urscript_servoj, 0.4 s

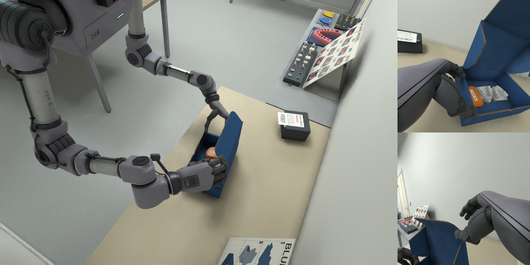R joints 1 20 108 86 -48 -16, 514 -155 279, 19 85 -50, 85 12 52, 34, tips 15 22 124, 23 71 125, 5 71 125, -13 72 122, -33 72 109. L joints -10 -3 99 45 -49 7, 438 95 86, 7 -79 -61, -99 -12 4, 75, tips 17 -2 124, 25 -94 125, 5 -90 125, -14 -86 122, -36 -86 110. Torso joints 651. Base. Camera 626 -554 944, -24 57 -79, 91 42 3
servoj([0.0107, 0.3429, 1.8869, 1.5041, -0.8299, -0.2839]) # right
rq_move(164) # right
set_thumb([0.015, 0.022, 0.124]) # right
set_index([0.023, 0.071, 0.125]) # right
set_middle([0.005, 0.071, 0.125]) # right
set_ring([-0.013, 0.072, 0.122]) # right
set_little([-0.033, 0.072, 0.109]) # right
servoj([-0.1724, -0.0599, 1.7263, 0.7860, -0.8547, 0.1165]) # left
rq_move(56) # left
set_thumb([0.017, -0.002, 0.124]) # left
set_index([0.025, -0.094, 0.125]) # left
set_middle([0.005, -0.090, 0.125]) # left
set_ring([-0.014, -0.086, 0.122]) # left
set_little([-0.036, -0.086, 0.110]) # left
set_torso([0.651])
set_base([0.000, 0.000, 0.0000])

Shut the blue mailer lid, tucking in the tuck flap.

servoj([0.1472, 0.2934, 1.8286, 1.3344, -1.0402, -0.0372]) # right
rq_move(147) # right
set_thumb([0.015, 0.018, 0.124]) # right
set_index([0.023, 0.075, 0.125]) # right
set_middle([0.005, 0.075, 0.125]) # right
set_ring([-0.013, 0.075, 0.122]) # right
set_little([-0.034, 0.076, 0.109]) # right
servoj([-0.1720, -0.0682, 1.7076, 0.7539, -0.8680, 0.1382]) # left
rq_move(97) # left
set_thumb([0.015, -0.004, 0.124]) # left
set_index([0.025, -0.091, 0.125]) # left
set_middle([0.005, -0.088, 0.125]) # left
set_ring([-0.014, -0.084, 0.122]) # left
set_little([-0.036, -0.084, 0.110]) # left
set_torso([0.650])
